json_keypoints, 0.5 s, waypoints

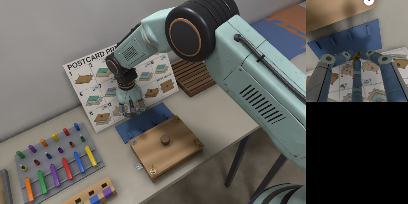R 565 219 874, 0 0 -100, 66 75 0, 12, tips 0 -14 147, 11 7 146, -12 8 147. Base. Camera 0 334 1559, 63 -22 -75, -42 -90 -8
{"arm": {"points": [564.8, 218.9, 994.3, 554.2, 207.0, 874.3, 575.4, 231.4, 874.4], "thumb": [0.0, -14.3, 146.8], "index": [11.3, 7.4, 145.5], "middle": [-12.4, 7.6, 146.6]}, "base": [0.0, 0.0, 0.000]}

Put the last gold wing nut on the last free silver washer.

{"arm": {"points": [477.4, 257.5, 998.3, 478.7, 247.9, 878.3, 475.0, 267.6, 878.3], "thumb": [0.0, -11.3, 145.0], "index": [11.3, 5.4, 145.5], "middle": [-10.0, 4.0, 145.2]}, "base": [0.3, 0.1, 0.000]}
